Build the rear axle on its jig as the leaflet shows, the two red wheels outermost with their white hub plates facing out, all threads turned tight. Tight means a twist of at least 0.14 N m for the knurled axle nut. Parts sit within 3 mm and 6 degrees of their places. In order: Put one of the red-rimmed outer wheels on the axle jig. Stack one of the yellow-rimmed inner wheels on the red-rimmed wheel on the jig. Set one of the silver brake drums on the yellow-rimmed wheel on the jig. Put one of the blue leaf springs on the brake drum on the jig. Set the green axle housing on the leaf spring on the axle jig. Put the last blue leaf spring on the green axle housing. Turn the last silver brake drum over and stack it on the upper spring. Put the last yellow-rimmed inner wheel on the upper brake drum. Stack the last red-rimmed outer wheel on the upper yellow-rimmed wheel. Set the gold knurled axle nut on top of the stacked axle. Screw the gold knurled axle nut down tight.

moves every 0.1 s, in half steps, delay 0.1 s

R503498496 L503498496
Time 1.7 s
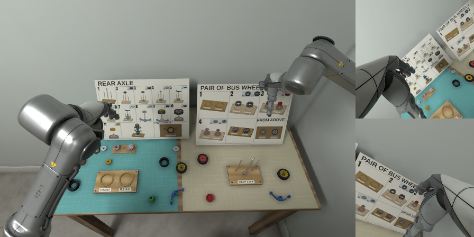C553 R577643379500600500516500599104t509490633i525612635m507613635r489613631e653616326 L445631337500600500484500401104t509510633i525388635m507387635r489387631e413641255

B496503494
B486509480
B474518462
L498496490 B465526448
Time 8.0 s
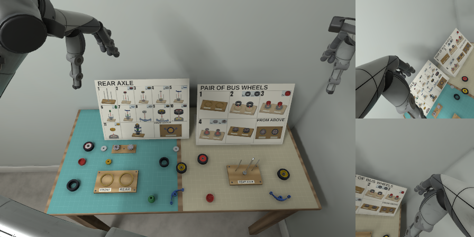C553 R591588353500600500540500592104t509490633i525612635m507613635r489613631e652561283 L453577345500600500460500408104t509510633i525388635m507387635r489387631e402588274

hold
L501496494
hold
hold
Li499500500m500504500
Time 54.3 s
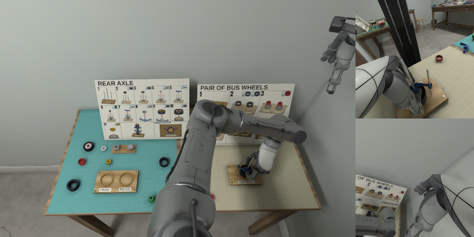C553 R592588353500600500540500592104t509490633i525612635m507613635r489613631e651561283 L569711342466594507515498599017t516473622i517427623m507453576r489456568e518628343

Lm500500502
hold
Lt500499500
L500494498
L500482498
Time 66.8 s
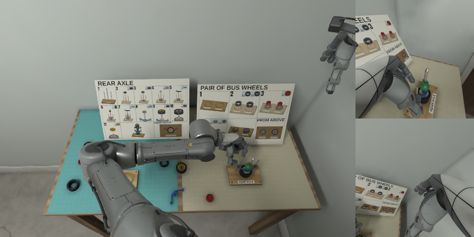C553 R591588353500600500540500592104t509490633i525612635m507613635r489613631e652561283 L557695346536583457423500436018t516473622i517426624m507453580r489456571e439643318

L424514482505550507500i500500501
L423524474507560505500m500500501r500500501
L422528470509566505500
L422528468510568503500
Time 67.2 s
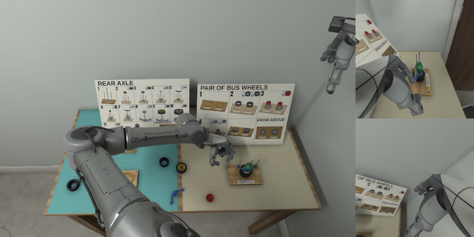C553 R591588353500600500540500592104t509490633i525612635m507613635r489613631e652561283 L540699342517586452405500467017t516472622i518426624m507453580r489456572e434628321

L420528466510568503500
L421530464508566501500
L421532464508566501500
L422530466510564502500
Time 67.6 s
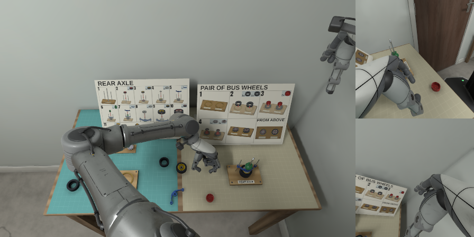C553 R591588353500600500540500592104t509490633i525612635m507613635r489613631e652561283 L522705336494590456401500514017t516473622i518427624m507453580r489456572e433628320

L424528466510562500500
L432526469508556499500
L441522473504546499500
L457516479504536501500
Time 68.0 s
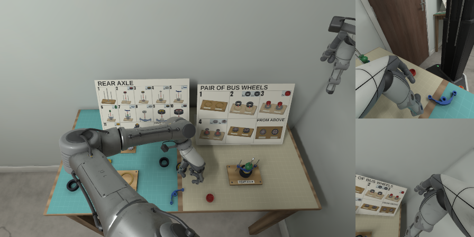C553 R591588353500600500540500592104t509490633i525612635m507613635r489613631e652561283 L506711330480593469415499553017t516473622i518427624m507453580r489456572e432628319

L470512485502526500500
L483506489502516500500
hold
hold
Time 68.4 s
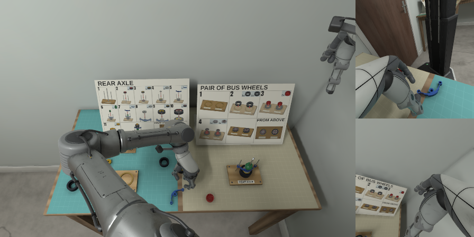C553 R591588353500600500540500592104t509490633i525612635m507613635r489613631e652561283 L500714328476593474425499566017t516473622i518427624m507453580r489456572e431629318

L500498498
hold
L497504493
L488514484
L480524475
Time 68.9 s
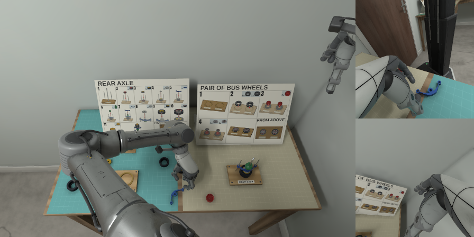C553 R591588353500600500540500592104t509490633i525612635m507613635r489613631e652561283 L500715328475593474425498566017t516473622i518427624m507453580r489456572e431629318

L473530467
L474532470
L481530477
L490526484
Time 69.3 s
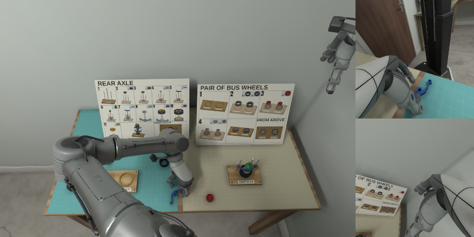C553 R591588353500600500540500592104t509490633i525612635m507613635r489613631e652561283 L494721322475593474425499566017t516473622i518427624m507453580r489456572e428630314

L495524491
L499518496
L501508496
hold
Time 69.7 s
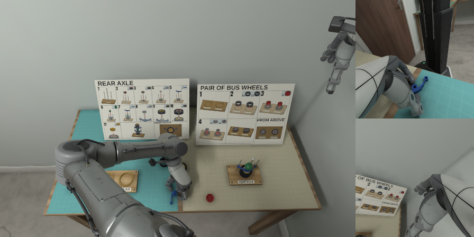C553 R591588353500600500540500592104t509490633i525612635m507613635r489613631e652561283 L493726321475593474425499566017t516473622i518427624m507453580r489456572e428633313

Li500499500
Lt500498500i500502500
Lt501495500i501505500
Lt501492500i501509500
Lt501490500i500505500
Lt501496500i501506499
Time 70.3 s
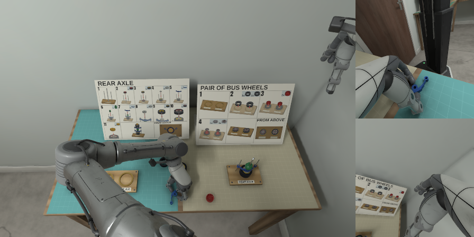C553 R591588353500600500540500592104t509490633i525612635m507613635r489613631e652561283 L494726321475593474425499566012t517468622i518429624m507453580r489456572e428633313

L496502499t501496500i501506499
Lt500499500i501504499
Lt500496499i501507498m500500498r500500498
Lt500494498i501510496m500500496r500500497
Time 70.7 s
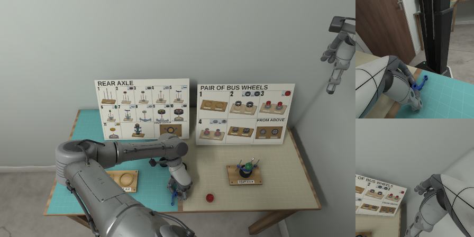C553 R591588353500600500540500592104t509490633i525612635m507613635r489613631e652561283 L494726321476593474425499566006t517463622i518430624m507453580r489456572e428633313

Lt500493497r500500497
Lt500493498m500500497r500500497
Lt500493498m500500497r500500497
Lt500493498m500500497r500500497
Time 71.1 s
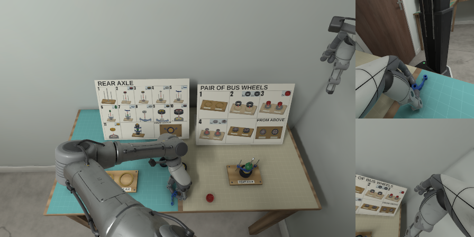C553 R591588353500600500540500592104t509490633i525612635m507613635r489613631e652561283 L493726321475593474425499566005t517463622i518432623m507453576r489456568e428633313

Lt500493498m500500497r500500497
Lt500493498m500500497r500499497
L500498498
L500488498t500493498m500500497r500499497
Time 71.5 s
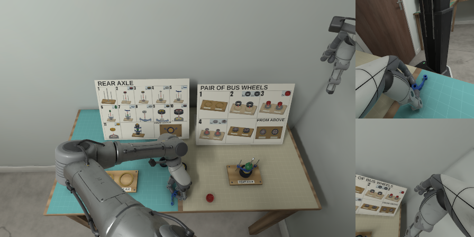C553 R591588353500600500540500592104t509490633i525612635m507613635r489613631e652561283 L493726321475593474425499566005t517463622i518432623m507453572r489456564e428633313

L502474498500498500500
L512458500500490500500
L524446504500480500500t500493498m500499498r500499499
L539440510500464500500e489462504
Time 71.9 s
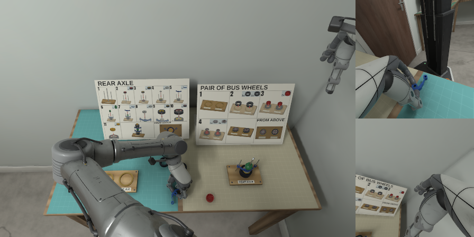C553 R591588353500600500540500592104t509490633i525612635m507613635r489613631e652561283 L494721321476593473423498564005t517463622i518432623m507453569r489455561e426630313

L552438514500448500500e488464500
L562442518500440500500
L566446516500438500500
L566448518500436498500
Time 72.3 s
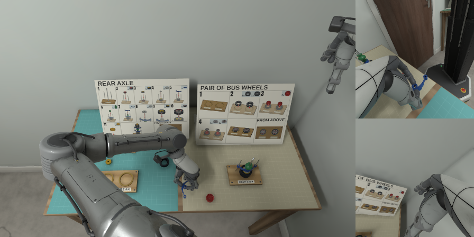C553 R591588353500600500540500592104t509490633i525612635m507613635r489613631e652561283 L505709324485593467406498535005t517463622i518432623m507452568r489454561e423622312

L566448516500436498500i501508498r500499499
L566448516500436498500
L566448516500436498500t500492497
L567448514502436498500
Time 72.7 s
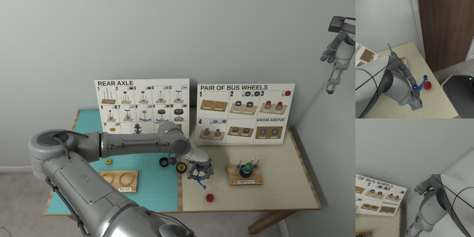C553 R591588353500600500540500592104t509490633i525612635m507613635r489613631e652561283 L519698328501593464401497490005t517463622i518432624m507452568r489453560e421617311

L569448513502438498500
L571450511500438498500
L569452513502436498500
L571458515502434498500
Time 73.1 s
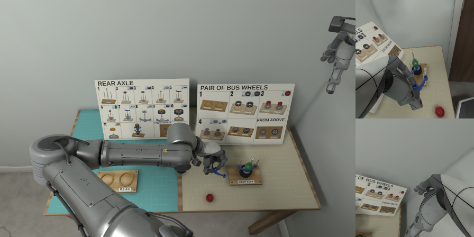C553 R591588353500600500540500592104t509490633i525612635m507613635r489613631e652561283 L534688332516593468415496447005t518463622i518432624m507452568r489453560e421623309

L575466515502434498500
L577478516502436498500
L578488516502436500500
L580496516502438500500
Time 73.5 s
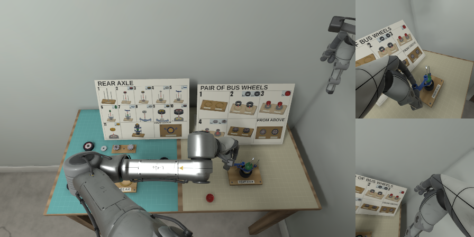C553 R591588353500600500540500592104t509490633i525612635m507613635r489613631e652561283 L549681336530593479448497415005t518463622i518432624m507452568r489453560e434647310

L577504514504442501500
L567508510504452503500
L554506506502460502500t500493498
L538504504502472500500
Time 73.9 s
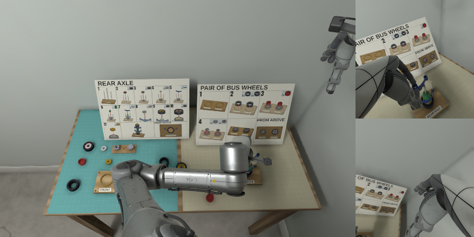C553 R592588353500600500540500592104t509490633i525612635m507613635r489613631e651561283 L564681341536593493486498401005t518463622i518432624m507452568r489453560e460667314

L526502502502482500500
L514500500502490502500t500494498i501507497
L505500497500496502500t500496499i501504498r500500501
Lt500497499m500500502r500501502
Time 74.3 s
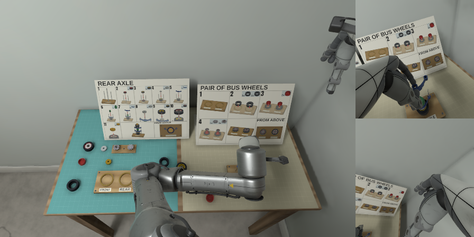C553 R591588353500600500540500592104t509490633i525612635m507613635r489613631e651561283 L570682342536593499502498400005t517463622i518432624m507452568r489453560e472671314

Lt500497499m500501503r500501503
Lt500497499m500501503
L498502498502506498500t500497499m500500502r500501502
L499504496504510499500
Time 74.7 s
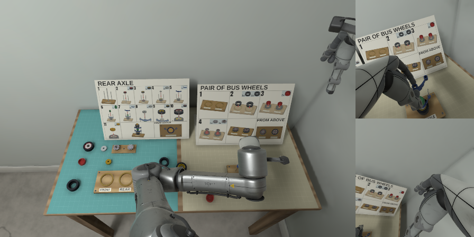C553 R591588353500600500540500592104t509490633i525612635m507613635r489613631e651561283 L570682342536593499502498400005t517464622i518432624m507452570r489454563e472671314

L497508495504510499500
L498510498504506499500
L498514498
L501520496
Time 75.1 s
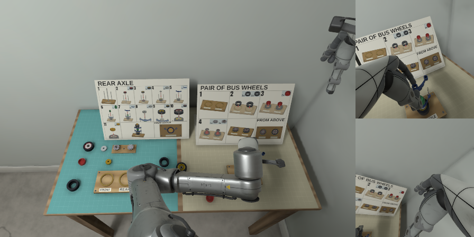C553 R591588353500600500540500592104t509490633i525612635m507613635r489613631e651561283 L570684342536593499496501400006t517464622i518432624m507452571r489455564e468671313

L500530498e489502492
L500538498
L500538498
L500532498
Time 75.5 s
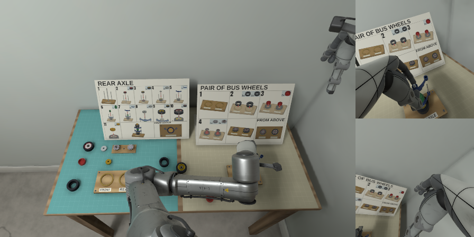C553 R591588353500600500540500592104t509490633i525612635m507613635r489613631e651561283 L570690342536593499495501400006t517464622i518432624m507452571r489455564e466672310

L501528496
L501524496t500496499i500503499m500500501
L500520498
L500518498t500497499i500502499
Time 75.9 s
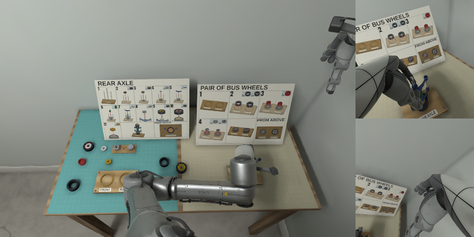C553 R591588353500600500540500592104t509490633i525612635m507613635r489613631e651561283 L570697342537593499496501400006t517464622i518432624m507452572r489455564e465674307

L500512498t500499500i500501500
Lt500501500i501500500m500500499
Li500499500
Lt500501500
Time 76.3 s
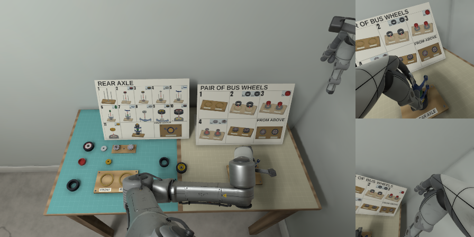C553 R591588353500600500540500592104t509490633i525612635m507613635r489613631e651561283 L570699342537593499496501400007t517465622i518431624m507452572r489455564e465675306

Lt500501500i500499500
Lt500503500i500497500
Lt499507500i499495500m500500503r500501502
Lt499506500i499496500m500501506r500501505
Lr500501506
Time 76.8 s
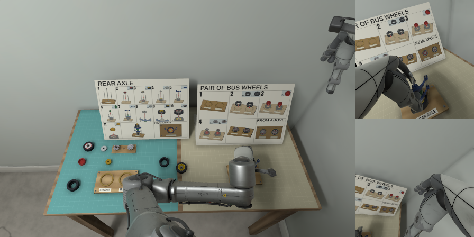C553 R591588353500600500540500592104t509490633i525612635m507613635r489613631e651561283 L570700342537593499496501400014t516470622i518427624m507452573r489456565e465675306

Lm500501505
Lm500500503r500500503
hold
Lm500500501
hold
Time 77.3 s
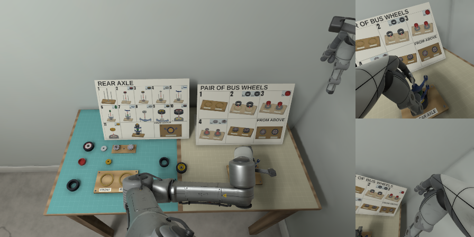C553 R591588353500600500540500592104t509490633i525612635m507613635r489613631e651561283 L570700342537593499496501400017t516472622i517426624m507453579r489456571e465675306

L498498498m500500501
L486490498
L472478498
L451466501e452472507
L435458500e436462506
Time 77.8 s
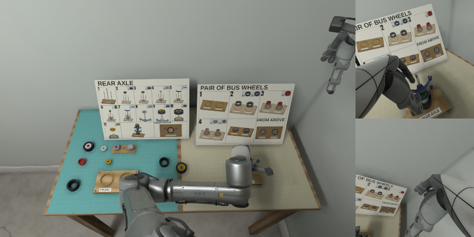C553 R592588353500600500540500592104t509490633i525612635m507613635r489613631e651561283 L566697342537593499496501400017t516472622i517426624m507453580r489456571e462674306

L425454503
L421458502t500502500i500499499
L414472507500494502500t500503500i500497499
L405490512500488502500e418454469
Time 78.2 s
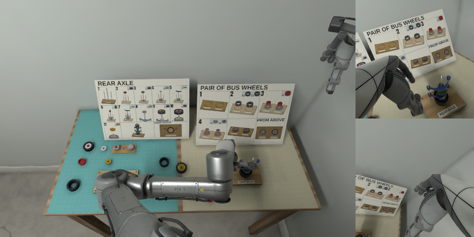C553 R591588353500600500540500592104t509490633i525612635m507613635r489613631e651561283 L549688343537593500496501400018t516473622i517425623m507453580r489456571e447666305

L399506515500484502500e415452459
L396514517500482502500e420454451
L396518517500482502500e427454446
L396518519500480502500e433450447
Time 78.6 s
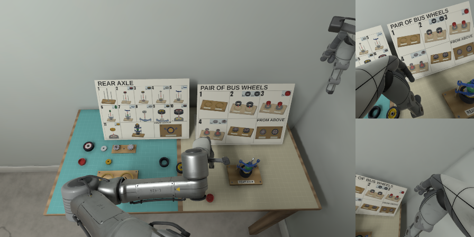C553 R591588353500600500540500592104t509490633i525612635m507613635r489613631e652561283 L527690347536593503508500400021t515475622i517423623m507453580r489456571e429656296

L394518518500480502500
L394518518500480502500
L396518517500480502500
L394518516499480504500e458448457
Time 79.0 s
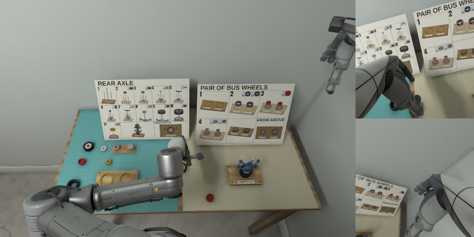C553 R591588353500600500540500592104t509490633i525612635m507613635r489613631e652561283 L505694351534594507522499402021t515475622i517423623m507453580r489456571e415644284

L394518518499480504500e463448462
L394518518502480502500e470456459
L394518518502480502500
L394518516500480502500
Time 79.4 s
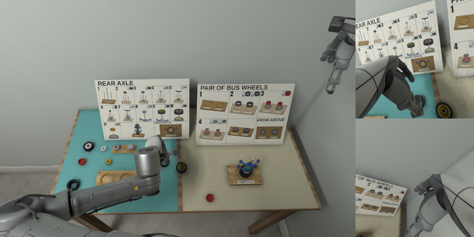C553 R591588353500600500540500592104t509490633i525612635m507613635r489613631e652561283 L482698356532594511535499406021t515475622i517423623m507453580r489456571e406633274

L396518519500480502500
L396518519499480504500e488476476
L396516519499480504500e490476484
L396516519500480502500e493484483
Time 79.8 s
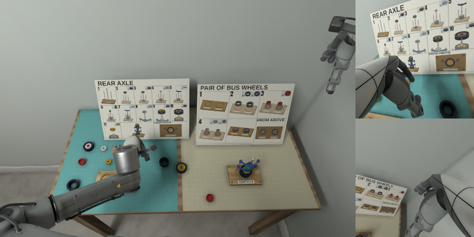C553 R591588353500600500540500592104t509490633i525612635m507613635r489613631e652561283 L459702360529595514548499412021t515475622i517423623m507453580r489456571e402627267

L394518518500480502500e495492483
L394518516500480502500e497494491
L396516517499480504500
L396514519499480504500
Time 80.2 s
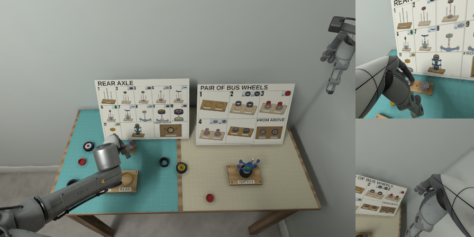C553 R591588353500600500540500592104t509490633i525612635m507613635r489613631e652561283 L436707365526595517560498420021t515475622i517423623m507453580r489456571e401623263

L396516519500480502500
L400516517500482502500e503504509
L413514515500484502500e502502510
L427510511500486502500e504506515
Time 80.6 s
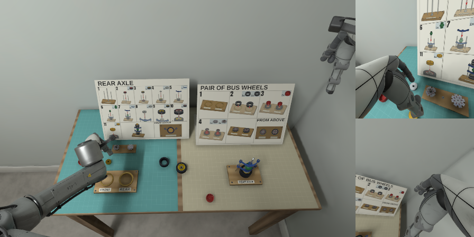C553 R591588353500600500540500592104t509490633i525612635m507613635r489613631e652561283 L414711369523595519570498429021t515475622i517423623m507453580r489456571e401623263

L448506506500490502500e504510513
L467502505500494502500e504508513
L484502500500496502500e503506507
Le502504502
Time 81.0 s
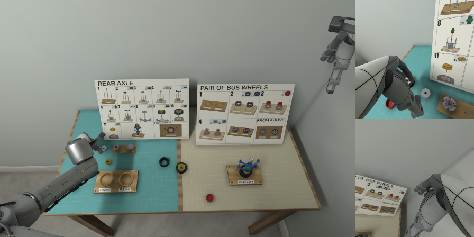C553 R591588353500600500540500592104t509490633i525612635m507613635r489613631e652561283 L404712371522596520575497433021t515475622i517423623m507453580r489456571e401623265

hold
L500496498
L500498498
L506510503
L513524508
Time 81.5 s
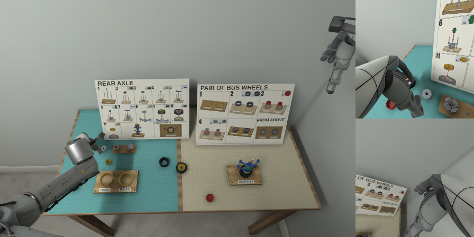C553 R591588353500600500540500592104t509490633i525612635m507613635r489613631e652561283 L404713371521596520575498434021t515475622i517423623m507453580r489456571e401624265

L516534515
L516538515
L514534512
L511528506
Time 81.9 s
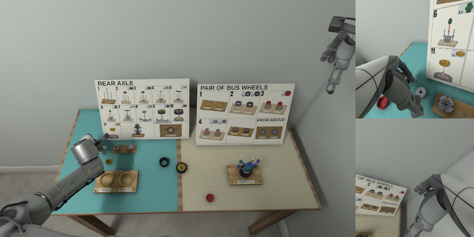C553 R591588353500600500540500592104t509490633i525612635m507613635r489613631e652561283 L406720374521596520575498434021t515475622i517423623m507453580r489456571e404632267

L506524501
L502520498e509518505
L502512498
hold
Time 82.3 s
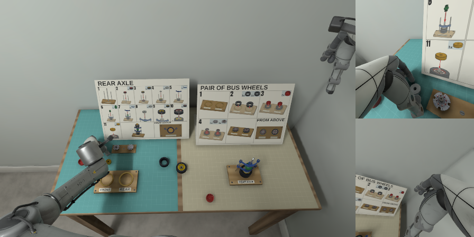C553 R591588353500600500540500592104t509490633i525612635m507613635r489613631e652561283 L408726375521596520575498434021t515475622i517423623m507453580r489456571e406638268

Li500500501
Lt500499500
Lt501495500i500504501
hold
Li500504501
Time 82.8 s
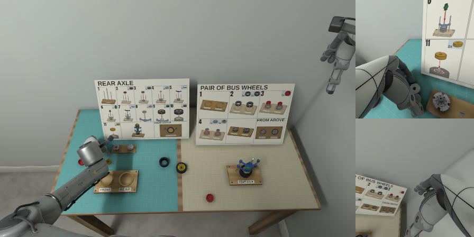C553 R591588353500600500540500592104t509490633i525612635m507613635r489613631e652561283 L407726376521596521575498434018t516473622i517425623m507453580r489456571e407638269

Lt501496500i501504500
Lt501496500i501505500
hold
Lt500499500i500502500m500500499
Lt500498499i500502499m500500497r500500497
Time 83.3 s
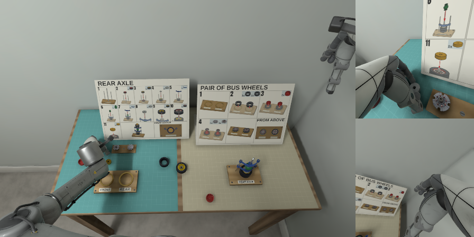C553 R591588353500600500540500592104t509490633i525612635m507613635r489613631e652561283 L407726376521596521575498434012t517469622i518428623m507453580r489456571e407638269

Lt500497499i500504499m500500496
Lr500500497
Lm500500497r500500497
Lm500500497
Lm500500497r500499498
